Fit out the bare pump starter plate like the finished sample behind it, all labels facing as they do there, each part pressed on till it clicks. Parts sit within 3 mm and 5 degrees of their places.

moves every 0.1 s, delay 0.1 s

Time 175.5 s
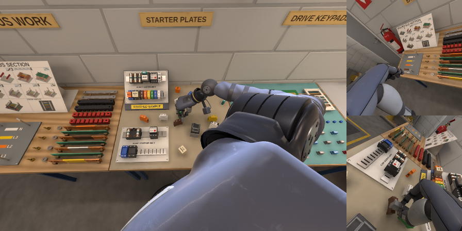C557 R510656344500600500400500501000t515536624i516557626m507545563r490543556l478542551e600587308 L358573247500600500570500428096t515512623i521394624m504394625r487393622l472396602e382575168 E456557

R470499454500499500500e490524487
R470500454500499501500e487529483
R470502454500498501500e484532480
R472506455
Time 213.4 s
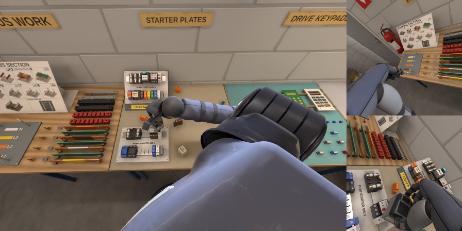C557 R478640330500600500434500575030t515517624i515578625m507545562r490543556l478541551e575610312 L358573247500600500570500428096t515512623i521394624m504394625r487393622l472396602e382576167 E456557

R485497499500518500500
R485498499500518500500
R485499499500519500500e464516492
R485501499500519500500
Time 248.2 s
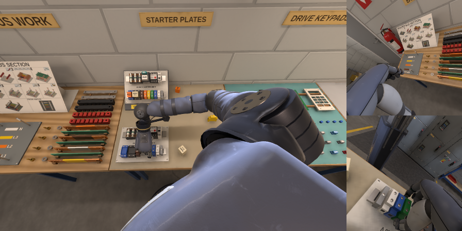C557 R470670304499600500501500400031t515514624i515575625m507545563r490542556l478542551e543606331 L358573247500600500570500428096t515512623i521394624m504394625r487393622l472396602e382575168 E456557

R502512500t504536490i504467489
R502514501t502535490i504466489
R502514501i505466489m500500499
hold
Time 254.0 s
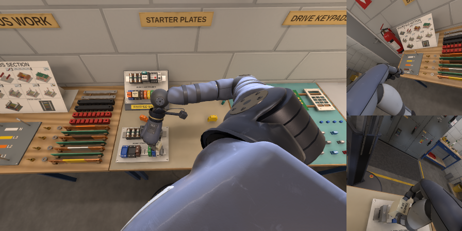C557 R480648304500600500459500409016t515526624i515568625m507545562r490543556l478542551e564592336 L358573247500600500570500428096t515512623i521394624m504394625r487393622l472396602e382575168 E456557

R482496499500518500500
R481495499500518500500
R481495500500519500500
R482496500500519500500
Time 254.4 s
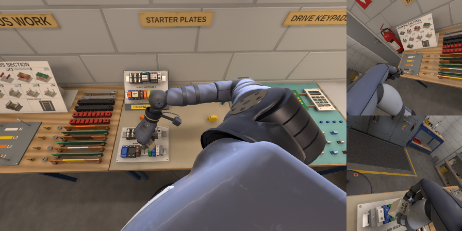C557 R472646304500600500436500423016t515526624i515568625m507545562r490543556l478542551e563595335 L358573247500600500570500428096t515512623i521394624m504394625r487393622l472396602e382575168 E456557

R482496500500518500500
R482496500501518501500
R481497499501519501500
R481498499500519500500
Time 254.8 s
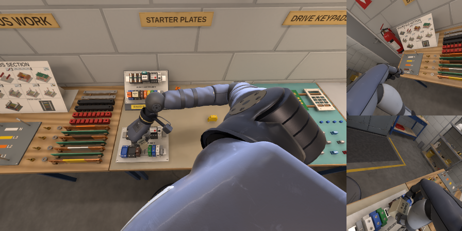C557 R464645304500600500417500444016t515526624i515568625m507545562r490543556l478542551e560598333 L358573247500600500570500428096t515512623i521394624m504394625r487393622l472396602e382575168 E456557

R481500499500519500500
R482501500500519500500
R482504500500518500500
R482507500500518500500
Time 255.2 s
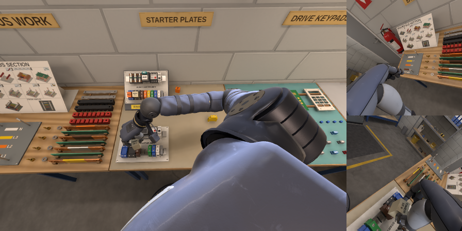C557 R456645304500600500405500469016t515526624i515568625m507545562r490543556l478542551e556604330 L358573247500600500570500428096t515512623i521394624m504394625r487393622l472396602e382575168 E456557

R483514499501517500500
R485518499501516500500
R490521499500511500500
R495520500
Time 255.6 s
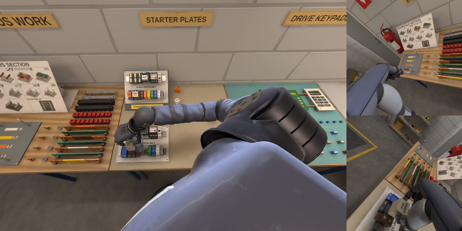C557 R449650304500600500400500493016t515526624i515568625m507545562r490543556l478542551e550612323 L358573247500600500570500428096t515512623i521394624m504394625r487393622l472396602e382575168 E456557

R499513500501501500500t500517495i503483495
hold
hold
hold
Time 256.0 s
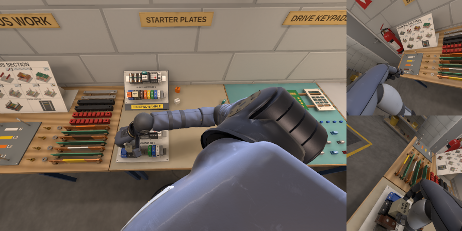C557 R447656304500600500400500498016t514526624i515568625m507545562r490543556l478542551e550614320 L358573247500600500570500428096t515512623i521394624m504394625r487393622l472396602e382575168 E456557

R500503500499503501500
R499506500498504501500
R499507500499503500500
R499507500
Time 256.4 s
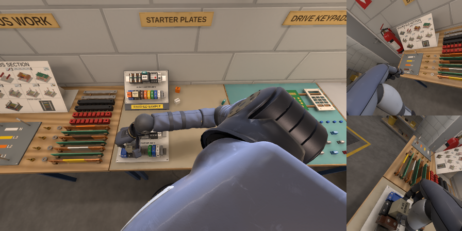C557 R447657304500600499400500501016t514526624i515568625m507545562r490543556l478542551e550615319 L358573247500600500570500428096t515512623i521394624m504394625r487393622l472396602e382575168 E456557

R500508500
R501508500
hold
R501503500
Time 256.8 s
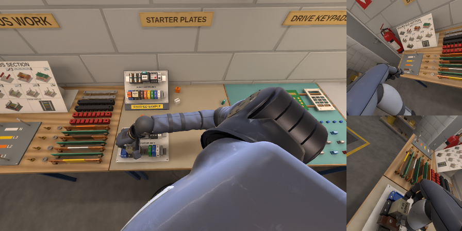C557 R447660304500600499400500502016t514526624i515568625m507545562r490543556l478542551e550616318 L358573247500600500570500428096t515512623i521394624m504394625r487393622l472396602e382575168 E456557

Rt503517496
hold
Rt503521494i503480494
R501505500t505531489i505470489m500500501
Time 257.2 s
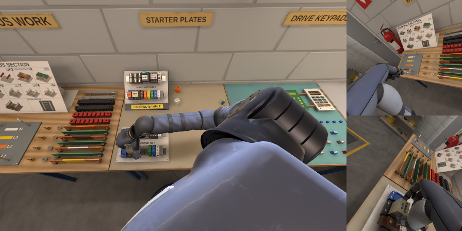C557 R447660304500600499400500502016t514525624i515568625m507545562r490543556l478542551e550616318 L358573247500600500570500428096t515512623i521394624m504394625r487393622l472396602e382575168 E456557

R502508500t505533487i505469487
R502511500i506469487
R502514501
R502514501
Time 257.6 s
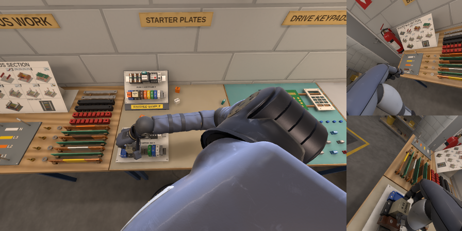C557 R446660304499600499400499502015t514526624i515567625m507545563r490543556l478542551e550616318 L358573247500600500570500428096t515512623i521394624m504394625r487393622l472396602e382576168 E456557

hold
hold
R501506501t503525492i504476492m500500499
R501501501t501509498i501492498m500500499
R500500500t500499500i500501500m500500501
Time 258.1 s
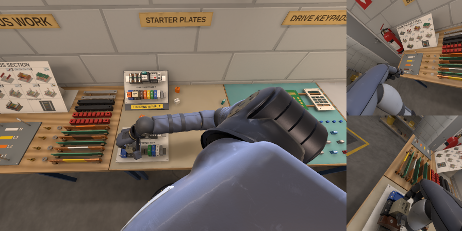C557 R446660304499600499400499502015t514526623i515567625m507545563r490543556l478542551e550616318 L358573247500600500570500428096t515512623i521394624m504394625r487393622l472396602e382576168 E456557

R501498500t500498500i500502500m500500501
R501491501t500497500i500503500
R501483503500501500500t500500499i500500499
R502471512500503500500t500495500i500504500m500500501r500499501l500500501
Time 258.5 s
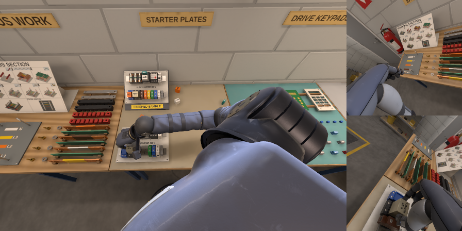C557 R447659303500600499400500502020t514523624i515570625m507545564r490543556l478542551e550616318 L358573247500600500570500428096t515512623i521394624m504394625r487393622l472396602e382575168 E456557

R505465524500505500500t501487501i500514501m500499505r500498504l500499504
R507475538500508500500t501486501m500500506r500499503l500499503
R509492547500511500500m500500506r500499506l501498505
R510505551500512500500i500504500m500500505l500500503
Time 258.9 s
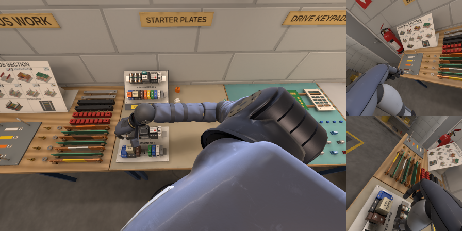C557 R449647313500600499400500509036t515512624i515582626m507544568r490541559l478541554e552611323 L358573247500600500570500428096t515512623i521394624m504394625r487393622l472396602e382575168 E456557

R511512551500512500500m500499504r500500502l500500503
R510516550501512500500r500500502l500500502
R509519549501511500500m500500502r500500502
R508520545500510500500
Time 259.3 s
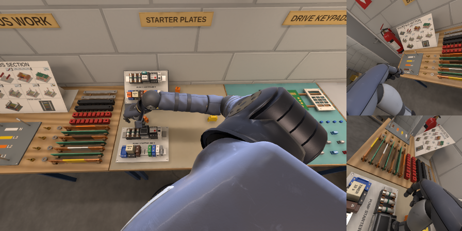C557 R453651335500600499404500527041t515508624i514585626m507544573r490541563l478540557e557608326 L358573247500600500570500428096t515512623i521394624m504394625r487393622l472396602e382575168 E456557

R508521540500509500500r500500502l501500501
R506519529501507500500
R504516517501504500500r500499501
R501510507501502500500r500499501l500499501
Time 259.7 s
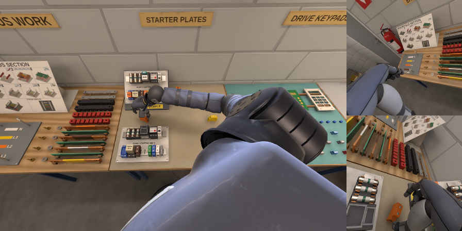C557 R456660351500600499408500539042t515508624i514585626m507544574r490541565l479540559e557607326 L358573247500600500570500428096t515512623i521394624m504394625r487393622l472396602e382575168 E456557

hold
hold
hold
R500509499
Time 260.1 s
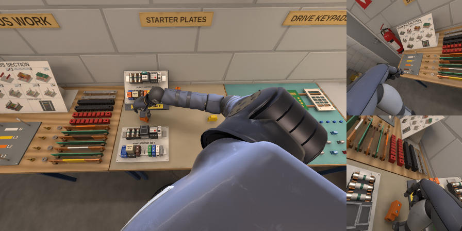C557 R456662353500600500409500541042t515508624i514585626m507544574r490540566l478539560e557608326 L358573247500600500570500428096t515512623i521394624m504394625r487393622l472396602e382575168 E456557

R500518499500500499500
R500521499
R500518500t500505500i500497500
R501514500i500496500
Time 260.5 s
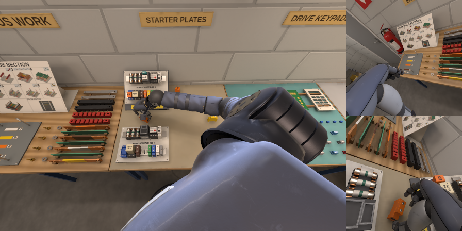C557 R456668353500600500409500541042t515508624i514585626m507544574r490540566l478539560e555609324 L358573247500600500570500428096t515512623i521394624m504394625r487393622l472396602e382575168 E456557

R501509500t500505500
R501505500t500504500i500495500
R500502500t500504500i500495500
Ri501500500
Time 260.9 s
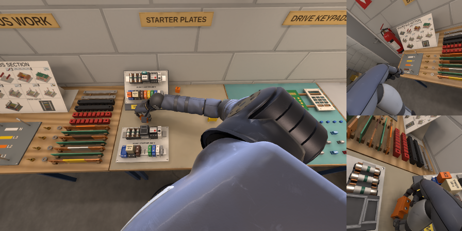C557 R457672353500600500409500541034t515514624i514581626m507544574r490540566l478539560e555611323 L358573247500600500570500428096t515512623i521394624m504394625r487393622l472396602e382575168 E456557

Rt500499500i500499500
Rt501506500i501492499m500500499r500500499l501500499
Rt501513499i501485498m500500497r500500497l501500497
Rt501518497i502482497
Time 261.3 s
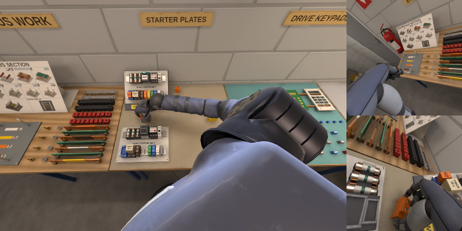C557 R457672353500600500409500541031t515515624i515578625m507544574r490540566l479539559e555611323 L358573247500600500570500428096t515512623i521394624m504394625r487393622l472396602e382575168 E456557

R500495500m500500497r500500497l501500497
R500487500t501518497i502482497m500500497r500500497l501501497
R500469499500501500500m500500497r500500497
R501456495500503500500m500500497r500500497l500500498
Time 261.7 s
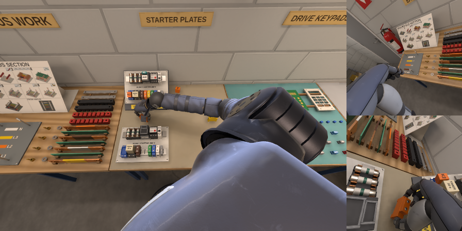C557 R457669353501600500409501541030t515516624i515578625m507544570r490540562l479539555e555610324 L358573247500600500570500428096t515512623i521394624m504394625r487393622l472396602e382575168 E456557

R501455486500509500500m500500497r500500497l500500498
R502464478500514500500
R502475472500517500500m500500497r500501498l500501498
R502485472500519500500
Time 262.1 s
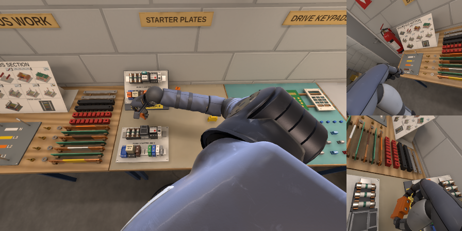C557 R457652346500600500416500554030t515516624i515578625m507544566r490540559l479540553e558609324 L358573247500600500570500428096t515512623i521394624m504394625r487393622l472396602e382575168 E456557

R501492471499519500500m500500497r500501498
R501496472499518500500
R502498472500518500500m500501498r499501499l500501499e488516480
R502500472500518499500
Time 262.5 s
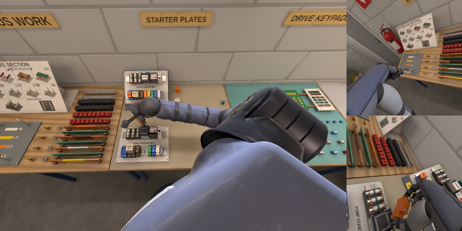C557 R458648334500600500434500575030t515516624i515578625m507544563r491541557l479540552e555616315 L358573247500600500570500428096t515512623i521394624m504394625r487393622l472396602e382575168 E456557

R502501472500518499500
R502502472500519500500r500502499
R502502472500519500500
R502503472500518499500
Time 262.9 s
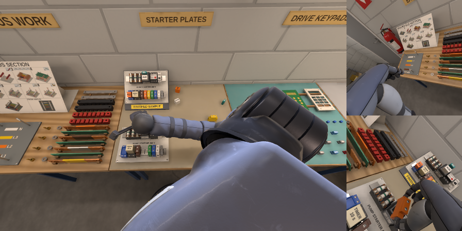C557 R459649323499600500457500590030t515516624i515578625m507545562r490542556l478541551e549623305 L358573247500600500570500428096t515512623i521394624m504394625r487393622l472396602e382575168 E456557

R502505472500518499500
R502507472500518500500
R502508473500517500500
R502510476500515500500
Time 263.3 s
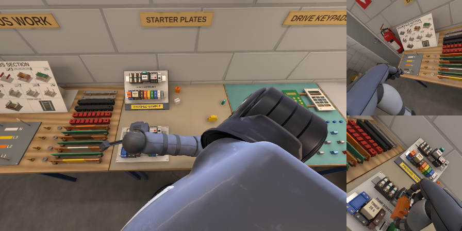C557 R460651311499600500482500598030t515516624i515578625m507545562r490543556l478541551e542628293 L358573247500600500570500428096t515512623i521394624m504394625r487393622l472396602e382575168 E456557

R502513483500511499500
R502514489500508499500e498501490
R500509495e499500497
R500504499
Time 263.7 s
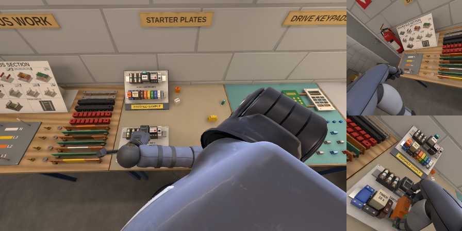C557 R461656304500600500498500600030t515516624i515578625m507545562r490543556l478541551e539630284 L358573247500600500570500428096t515512623i521394624m504394625r487393622l472396602e382576168 E456557

hold
hold
R500510500500500501500
R501520500499500502500
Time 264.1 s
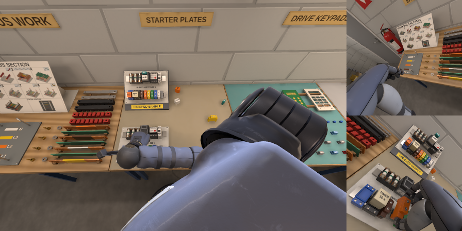C557 R460657304500600500497500600030t515516624i515578625m507545562r490543556l478541551e539630284 L358573247500600500570500428096t515512623i521394624m504394625r487393622l472396602e382576168 E456557

R501526500
R501524500500500501500
R500518500
R500512500
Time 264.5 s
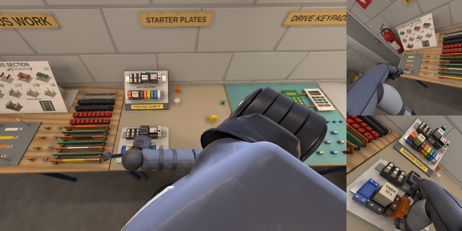C557 R461667304498600499498501600030t515516624i515578625m507545562r490543556l478541551e542630282 L358573247500600500570500428096t515512623i521394624m504394625r487393622l472396602e382575168 E456557

R500509500
R501508500
hold
R501504500
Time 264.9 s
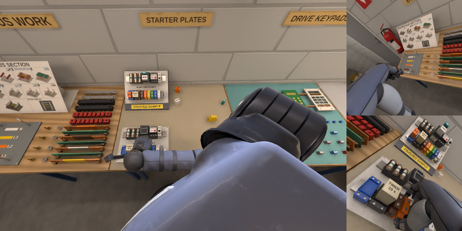C557 R460670304498600500498500600030t515516624i515577625m507545562r490543556l478541551e543630282 L358573247500600500570500428096t515512623i521394624m504394625r487393622l472396602e382576168 E456557

hold
hold
R501506500t502527494i503473494m500500501
R502509500t503534490i504467490
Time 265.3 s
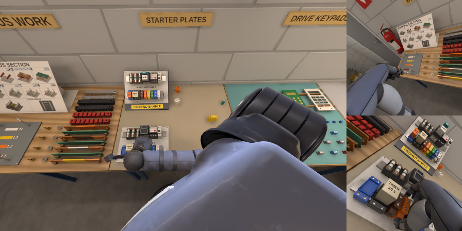C557 R460670304498600500498500600030t515516624i515577625m507545562r490543556l478541551e543630282 L358573247500600500570500428096t515512623i521394624m504394625r487393622l472396602e382576168 E456557

R502512500t503535490i504466490
R502515500i504465489
hold
R503514501
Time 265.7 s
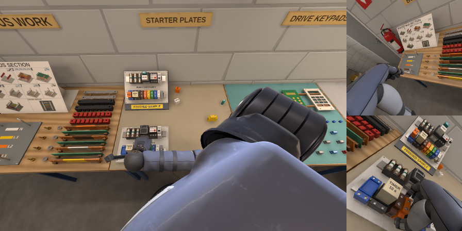C557 R460671305497600500498500600029t515517624i513577625m507545563r490543556l478541551e543630283 L358573247500600500570500428096t515512623i521394624m504394625r487393622l472396602e382576169 E456557

hold
hold
R502507500t502527494i504474494e500500503
R502500500t501509499i502491499
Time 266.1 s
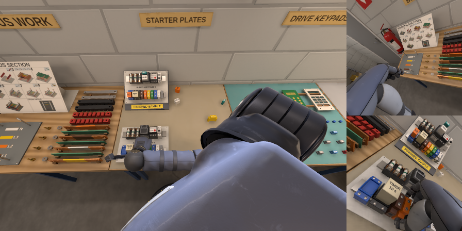C557 R460671305497600500497500600030t515516624i514577625m507545563r490543556l478541551e543630283 L358573247500600500570500428096t515512623i521394624m504394625r487393622l472396602e382576168 E456557

R501499500t500499500i500501500
R501498500t500498500i500502500
R501491499t499497500i499503500
R502482500t500497500i500504500
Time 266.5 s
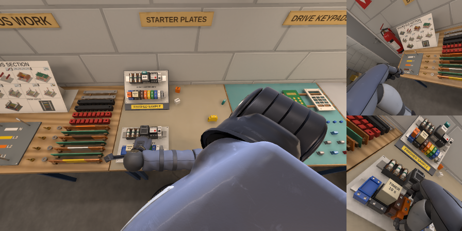C557 R461670304498600499497501600034t515514624i514579625m507545563r490543556l478541551e543630282 L358573247500600500570500428096t515512623i521394624m504394625r487393622l472396602e382575168 E456557

R502469504t500496500i500505500m500499505r500498504l500500503
R505459510500499500500i501503500m500500506r500499504l500499503
R511460522500496500500t500499500m500500506r500498507l501498506e505496521
R518469533500494500500t500506500i501495500m500499507r500499507l501498507e515493529
